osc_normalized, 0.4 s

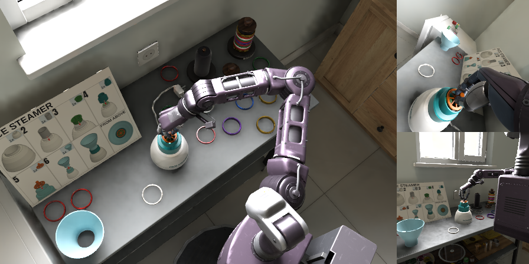R 438 -187 174, 5 2 -100, 58 81 5, 3, tips 13 30 104, 20 42 105, 5 47 105, -9 35 47, -18 35 43. Base. Camera 167 222 1306, 16 -37 -91, -84 -53 7

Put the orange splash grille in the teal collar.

[-0.002, -0.002, -0.085, 0.000, 0.000, 0.000, 1.00, 0.000, 0.000, 0.000, 0.000, 0.000, 0.000, 0.000, 0.000, 0.000, 0.000, 0.000, 0.000, 0.000, 0.000, 0.000, 0.000, 0.000, 0.000]
